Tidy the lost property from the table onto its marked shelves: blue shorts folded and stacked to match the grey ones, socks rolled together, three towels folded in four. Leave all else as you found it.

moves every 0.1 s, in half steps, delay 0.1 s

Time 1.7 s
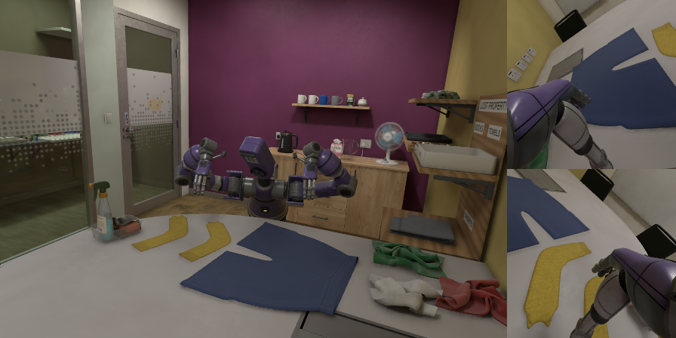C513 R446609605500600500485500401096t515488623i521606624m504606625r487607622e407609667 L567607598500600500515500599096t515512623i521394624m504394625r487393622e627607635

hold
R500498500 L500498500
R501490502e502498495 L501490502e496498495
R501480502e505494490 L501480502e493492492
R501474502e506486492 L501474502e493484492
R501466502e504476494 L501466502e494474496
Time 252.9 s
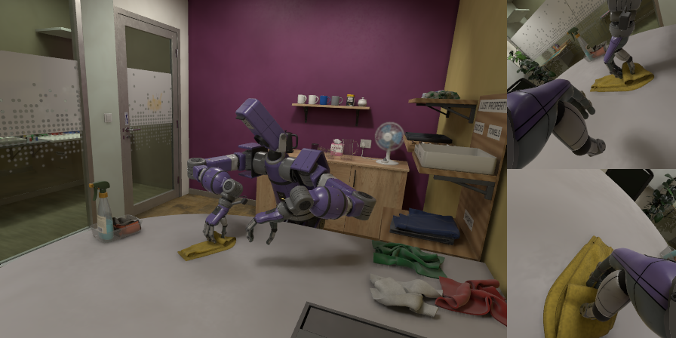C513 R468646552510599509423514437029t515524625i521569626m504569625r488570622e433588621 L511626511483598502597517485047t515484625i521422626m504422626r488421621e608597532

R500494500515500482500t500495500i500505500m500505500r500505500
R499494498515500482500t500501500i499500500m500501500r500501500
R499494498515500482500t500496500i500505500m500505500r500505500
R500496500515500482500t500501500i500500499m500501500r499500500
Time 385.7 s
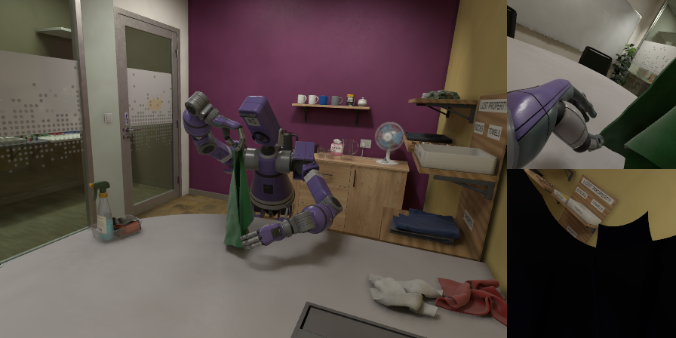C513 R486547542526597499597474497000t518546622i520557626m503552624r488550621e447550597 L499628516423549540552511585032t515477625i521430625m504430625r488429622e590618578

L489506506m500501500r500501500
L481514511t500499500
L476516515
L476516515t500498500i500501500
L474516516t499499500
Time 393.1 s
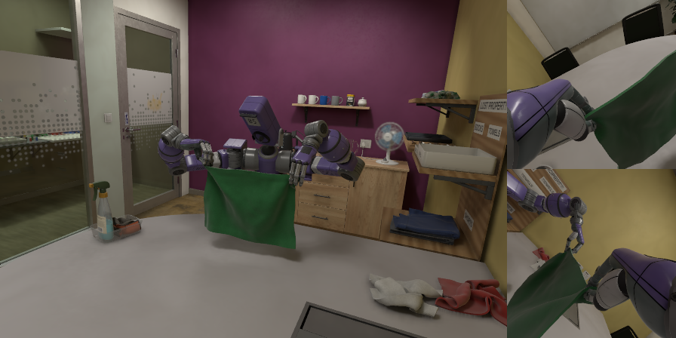C513 R458565542542575449575440472000t518546622i520558626m503552624r488550621e407586628 L540571520485599497536509593000t514452621i521442626m504446624r488449621e609569576

hold
R500500500 L502500499
hold
hold
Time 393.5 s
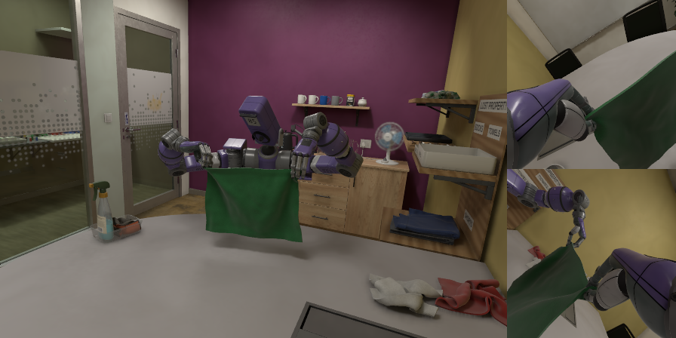C513 R457566542541574447574439471000t518546622i520558626m503552624r488550621e406587630 L541566520489599495536508593000t514452621i521442626m504446624r488449621e607566576

hold
hold
hold
hold
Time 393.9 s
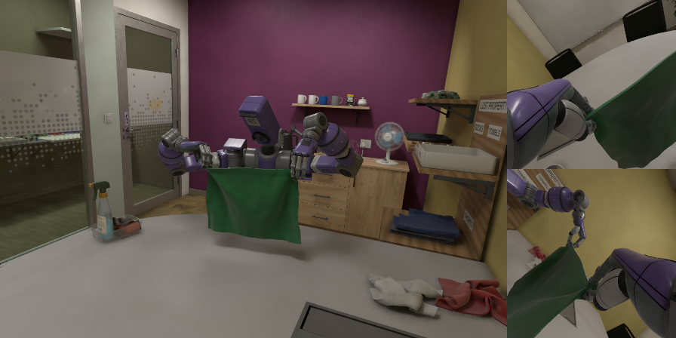C513 R457566542541574447574439471000t518546622i520558626m503552624r488550621e406587630 L541566520489599495537509593000t514452621i521442626m504446624r488449621e607566576

hold
hold
hold
hold
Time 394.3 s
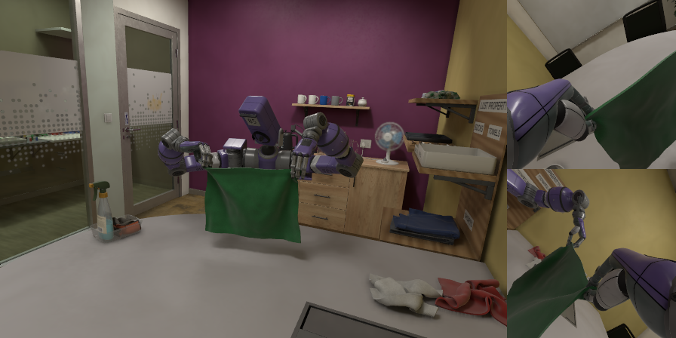C513 R457566542541574447574439471000t518546622i520558626m503552624r488550621e406587630 L541566520489599495536509593000t514452621i521442626m504446624r488449621e607566576

hold
hold
hold
hold
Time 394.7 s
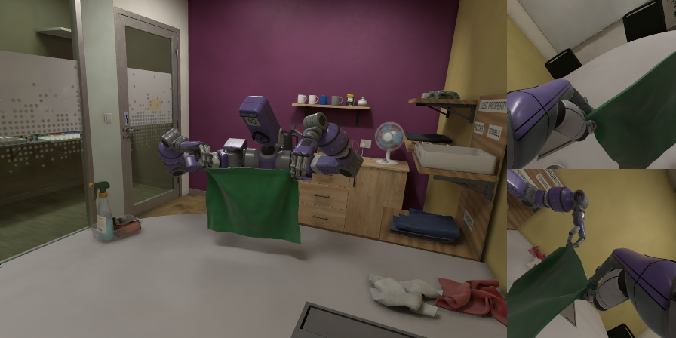C513 R457566542541574447574439471000t518546622i520558626m503552624r488550621e406587630 L541566520489599495536509593000t514452621i521442626m504446624r488449621e607566576

hold
hold
hold
hold
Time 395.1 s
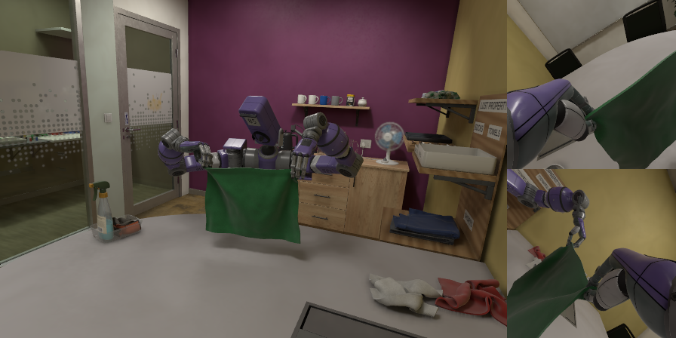C513 R457566542541574447574439471000t518546622i520558626m503552624r488550621e406587630 L541566520489599495536509593000t514452621i521442626m504446624r488449621e607566576

hold
hold
hold
hold
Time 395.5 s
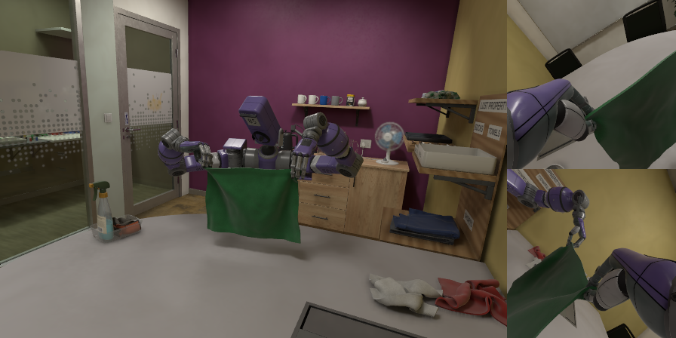C513 R457566542541574447574439471000t518546622i520558626m503552624r488550621e406587630 L541566520489599495536509593000t514452621i521442626m504446624r488449621e607566576

hold
hold
hold
hold
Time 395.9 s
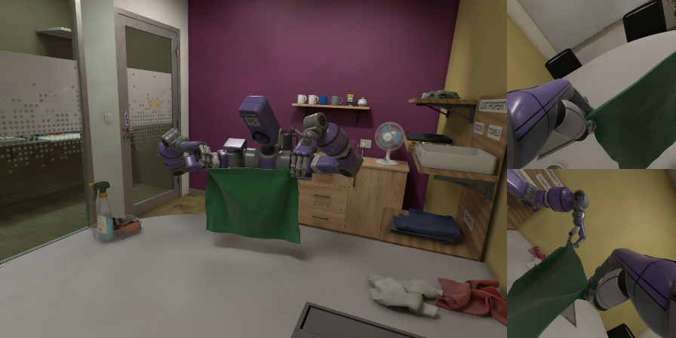C513 R457566542541574447574439471000t518546622i520558626m503552624r488550621e406587630 L541566520489599495536509593000t514452621i521442626m504446624r488449621e607566576

hold
hold
hold
hold
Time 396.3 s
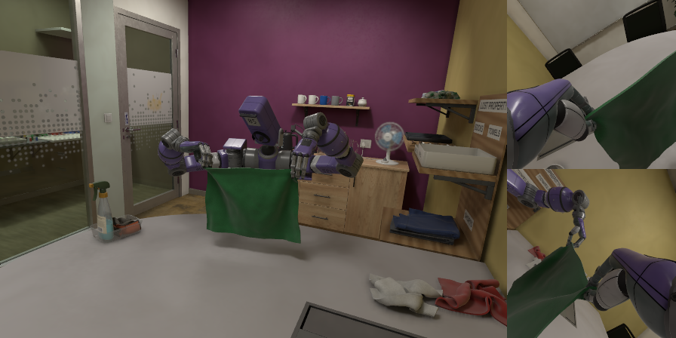C513 R457566542541574447574439471000t518546622i520558626m503552624r488550621e406587630 L541566520489599495536509593000t514452621i521442626m504446624r488449621e607566576

hold
hold
R494506472500508500500 L496506476495500498500
R490512446500514500500 L492512452492498496500
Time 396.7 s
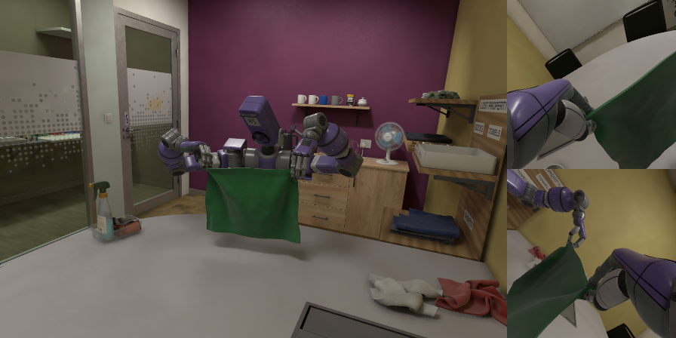C513 R457566541541574447573439471000t518546622i520558626m503552624r488550621e406587630 L541566520489599495537509593000t514452621i521442626m504446624r488449621e607566576

R489516432500518500500 L488516441492498496500
R487516434500518500500 L488516443492500496500
R488514436500518500500e515496476 L489514445492500496500
R487514434500520500500e515492476 L491514444490498497500
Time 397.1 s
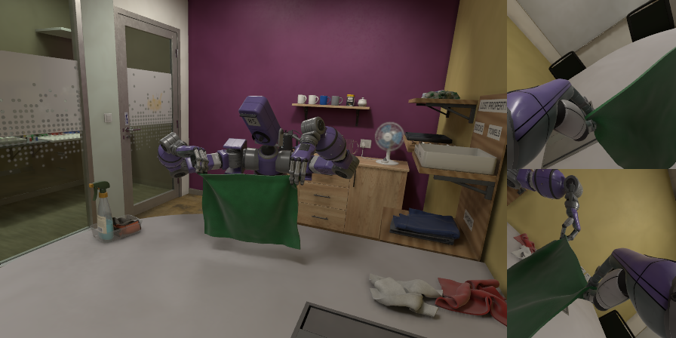C513 R454570527535574443569439462000t518546622i520558626m503552624r488550621e409587624 L539569508492599490536513592000t514452621i521442626m504446624r488449621e602567573

R487514434498520501500 L491514444490498497500
R489516440498518501500 L490516448492500496500
R493526468 L494528472e497508499
R499540496 L501540497
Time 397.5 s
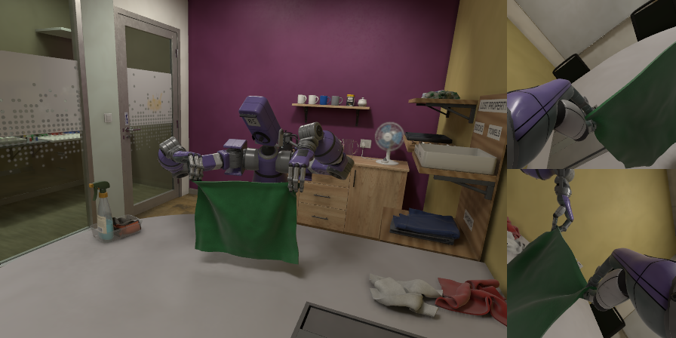C513 R451573514527574439564438454000t518546622i520558626m503552624r488550621e413586618 L536573496494599485537516592000t514452621i521442626m504446624r488449621e596567571

R502546512500502500500 L504546511498498501500
R501544515 L503544516
R503532527500498500500 L506532528
R505518538500496500500 L510518539
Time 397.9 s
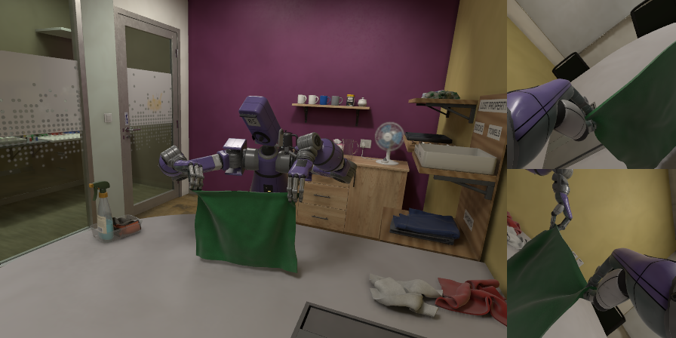C513 R452583517527574438563438453000t518546622i520558626m503552624r488550621e411591621 L537582499494598483536517592000t514452621i521442626m504446624r488449621e600572571

R508510546500494500500 L512512545
R508510546500494500500e480502539 L510510545
R508512546500494500500e479498542 L510512545
R508512546500494500500 L510510545
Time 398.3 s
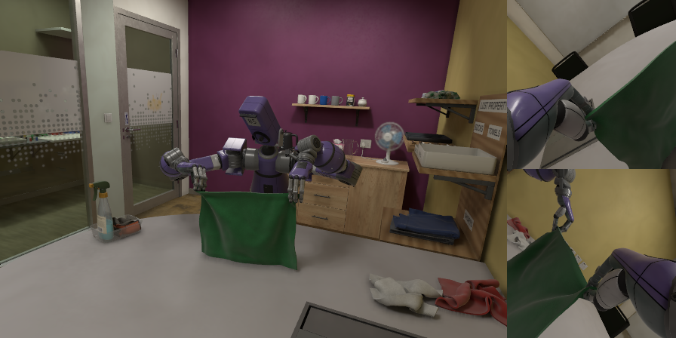C513 R454585526529574439565438456000t518546622i520558626m503552624r488550621e407593629 L539585508494598483536518592000t514452621i521442626m504446624r488449621e607575574

R508512546500494500500 L510512547
R508512546500494500500 L510512545
R508522546502492499500 L510522545
R507532544502492499500 L508532546504500499500
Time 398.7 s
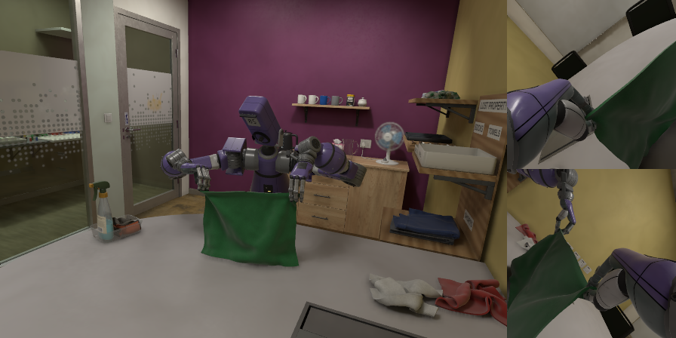C513 R456588536531574440567438459000t518546622i520558626m503552624r488550621e404594637 L541588518494598483536518592000t514452621i521442626m504446624r488449621e613577578

R508538546502492499500 L510540545e529508522
R508538546500492500500 L509540543504500499500
R508538546500490500500 L510538545504500499500
R507540544500492500500 L509538543506500498500
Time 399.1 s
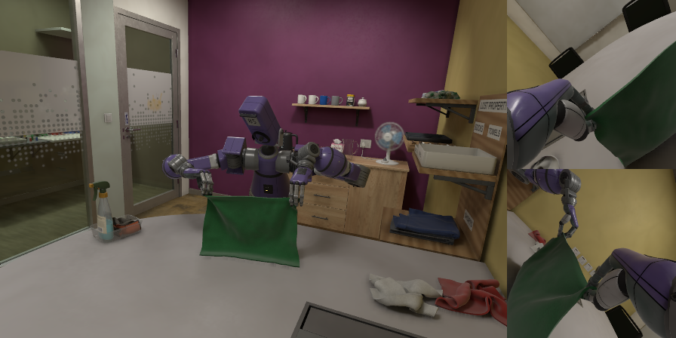C513 R458596546535574442570439463000t518546622i520558626m503552624r488550621e402595646 L543596528495599485536516592000t514452621i521442626m504446624r488449621e620579582

R507540538 L507538538506500498500
R505538532502498499500 L505538532508500497500
R504538530 L506538530509500497500
R506538530 L506538530509500497500
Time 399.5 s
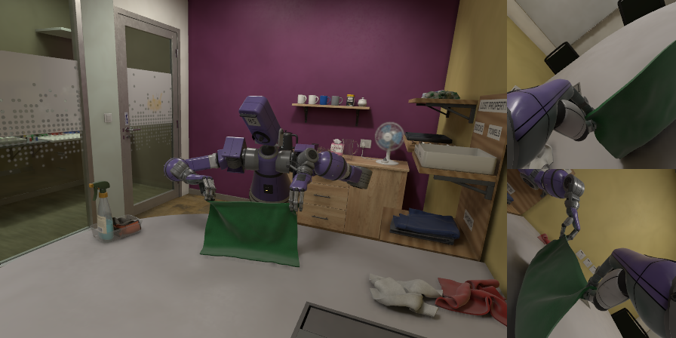C513 R459604554536574443570439465000t518546622i520558626m503552624r488550621e400596655 L544604536497599489536512593000t514452621i521442626m504446624r488449621e624582586

R506538530 L506538530508502497500
R504536528 L505536526508500497500
R503524520 L503524516
hold
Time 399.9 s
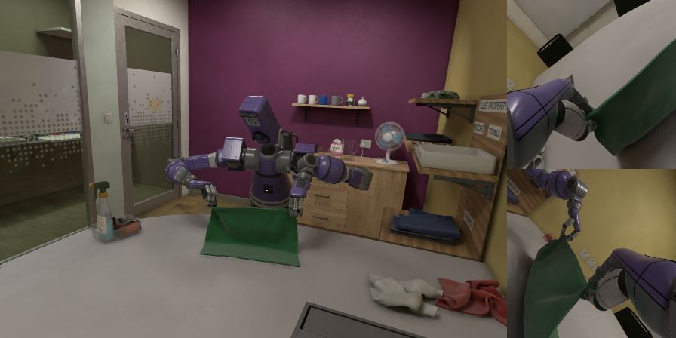C513 R460612560536574444570439465000t518546622i520558626m503552624r488550621e400595662 L546612542499600495536506593000t514452621i521442626m504446624r488449621e626585588

hold
L500500500
hold
hold
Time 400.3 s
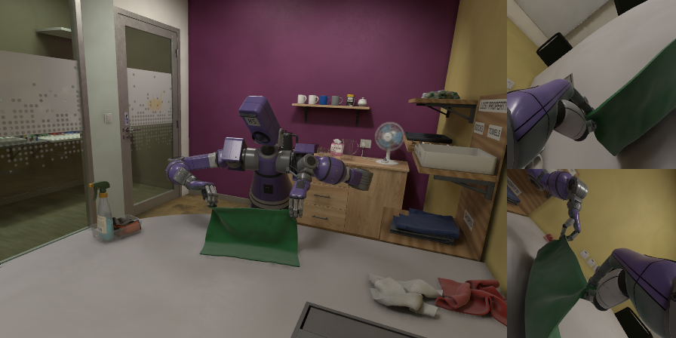C513 R460613560536574444571439465000t518546622i520558626m503552624r488550621e400594663 L546613542499600495536505593000t514452621i521442626m504446624r488449621e626585588

hold
hold
hold
hold
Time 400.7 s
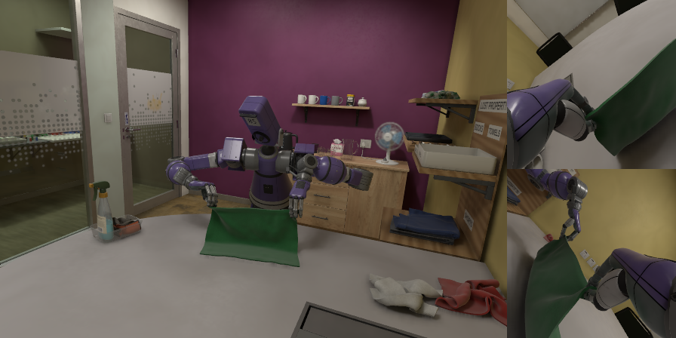C513 R460613560536574444571439465000t518546622i520558626m503552624r488550621e400594663 L546613542499600495536505593000t514452621i521442626m504446624r488449621e626585588

hold
hold
hold
R504514494502500499500 L505512496506500498500
R509526488506500500500 L510524492509498497500
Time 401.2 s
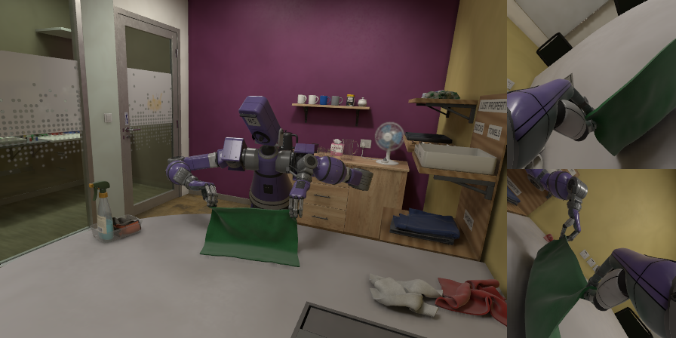C513 R460612560536574444571439465000t518546622i520558626m503552624r488550621e400594663 L546613542499600495536505593000t514452621i521442626m504446624r488449621e626585588

R512530485507500502500e503510478 L512532492511496496500
R511530488507500502500e503506478 L512532492511496496500
R511528490507500502500e504514482 L512530492511498496500
R511530488509500501500e505516479 L511530490513496495500
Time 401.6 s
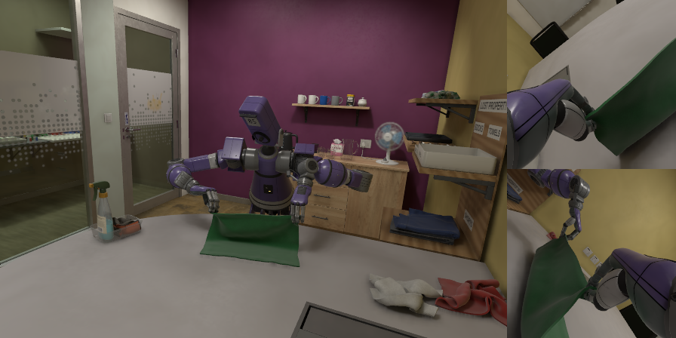C513 R463619558536577447571441462000t518546622i520558626m503552624r488550621e400597659 L548618541501600502534497594000t514451621i521442626m504446624r488449621e626587588

R505528477511496500500e510524467 L506528481515496495500
R499526468512490498500 L501528472518496496500e478502480
R496526465512486498500 L499526466519496493500e469498473
R496524465512486498500 L498526465519496493500
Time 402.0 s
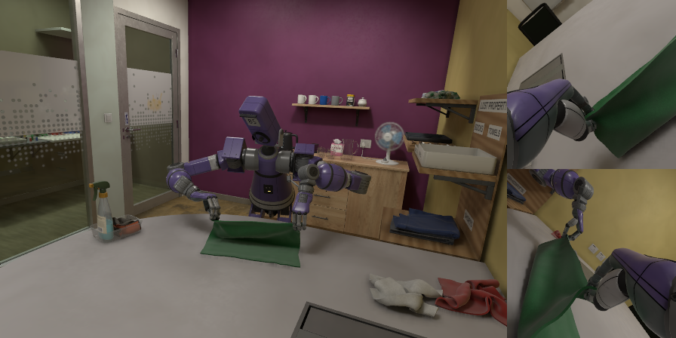C513 R464625553538581455572443460000t518546622i520558626m503552624r488550621e402602652 L549625537505599514532485594000t514451621i521442626m504446624r488449621e623588585

R498526465514488497500 L498526465519494493500
R499524466514488497500 L499524466517494494500
R498526469512488498500 L498526469515496495500
R494530470510486499500 L496530470516498497500
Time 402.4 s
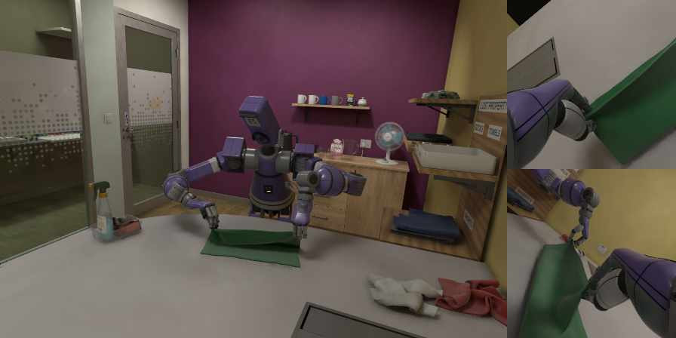C513 R464630546544583467575445462000t518546622i520558626m503552624r488550621e407608640 L549630531509596528527470592000t514451621i521442626m504446624r488449621e615589579

R494532470510486499500 L494534470516496497500
R494530470510486499500 L494534470513496495500
R494530470510486499500 L494532472513498495500
R494528472509488497500 L494530472513498495500
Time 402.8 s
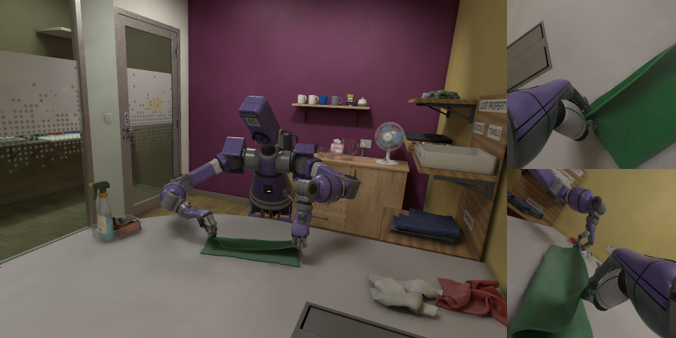C513 R462637541549585479578447466000t518546622i520558626m503552624r488550621e414612629 L548637525511591539524459588000t514451621i521442626m504446624r488449621e607591575

R496526476508490499500 L496528478509496497500
R496524482505494502500 L499524485506494498500
R497522486503496503500 L500520489506494500500
R498522488503496503500 L498520488506496500500
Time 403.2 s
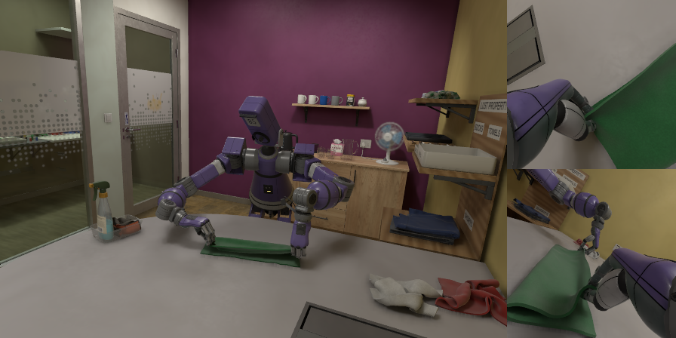C513 R462643536551585487579448469000t518546622i520558626m503552624r488550621e421612619 L547643520512587547520452585000t514451621i521442626m504446624r488449621e600593572

R499522485503496503500 L498520488506496498500
R497522486503496503500 L498520488504496499500
hold
R499504498 L499504498500498500500
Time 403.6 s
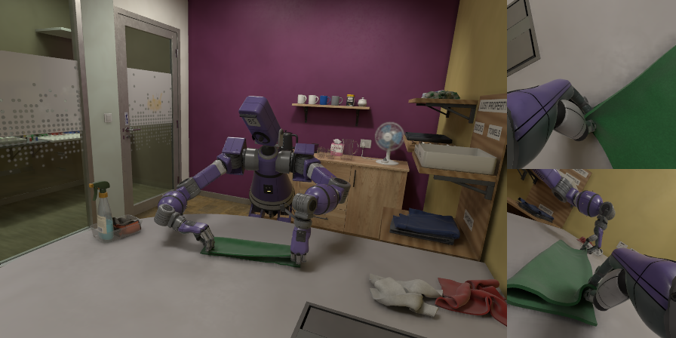C513 R461648533550586491581450471000t518546622i520558626m503552624r488550621e425612613 L547647518511585551517447583000t514451621i521442626m504446624r488449621e595594570

hold
hold
hold
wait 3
R498498501501500504500t502528484i499477489m502493496r500501500 L499498498496500499500t506475485i498522489m501508496
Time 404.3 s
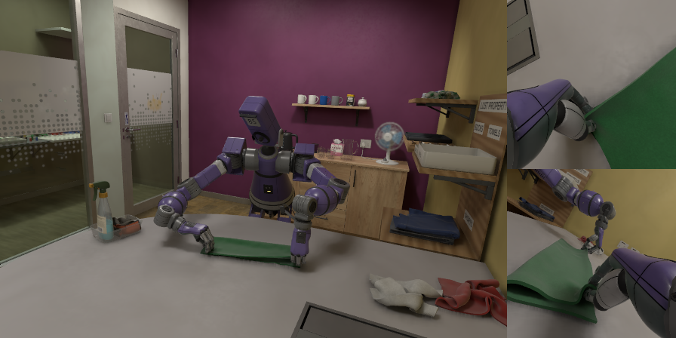C513 R461648533550586491582450471000t518546622i520558626m503552624r488550621e426612612 L547647518510585551517448583000t514451621i521442626m504446624r488449621e595595570

R496498501501500510500t500514493i500486494m501498498r500504500 L499498496490500501500t503489495i499514495m500503499r500497500
R496496501501500515500t497495501i500497499m501505501r500509500 L499498496488500502500t501507502i498503499m500497501r500493500
R496496501500502513500t496490502i499500499m500505501r500507500e485484505 L501498496488500502500t499513503i497500499m499497501r500493500
R496496499500502513500t496485502i499504499m500509501r500509500 L501496496488500502500t500519503i498496499m500492501r500492500
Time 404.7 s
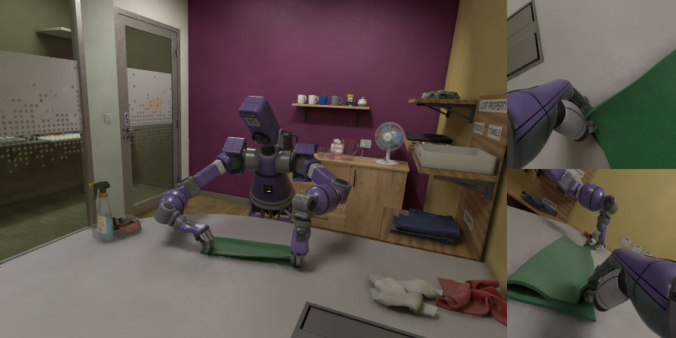C513 R460648533543590492585456470000t518544622i521558626m504555625r488555621e425611613 L546647517510589546517454587000t514453621i522441626m504445624r488444621e597595571

R494496502502502512500t497489502i499502499m500505500r500503500 L501498496488500502500t501515503i498500499m500495501r500497500
R492498503503500514500t499491501i500506500m500506500r500506500 L499498492486500503500t501511501i499496499m500491501r500494500
R488498502501500515500t500497500m500503500r500503500 L498498488486500503500t500503500i499498499m500492501r500497500e512496504
R485498501501502515500t501497500i500505501m500504501r500505500 L497500484486500503500t500502500i499495499m501489501r500495500e510494503
